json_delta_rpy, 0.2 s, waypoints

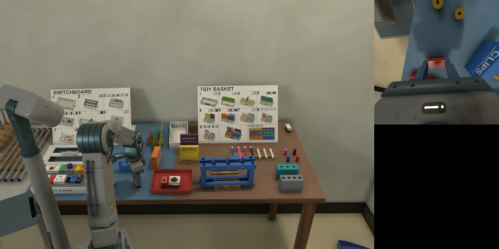R 285 370 36, 0 0 -100, 1 100 0, 43. Base. Camera -20 -776 1064, 37 76 -54, 89 -46 -2

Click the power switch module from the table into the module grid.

{"arm": {"position": {"x": 0.4, "y": -0.8, "z": -0.1}, "grip": 0.30}, "base": {"forward": 0.1, "left": 0.0, "turn_left": 0.0}}
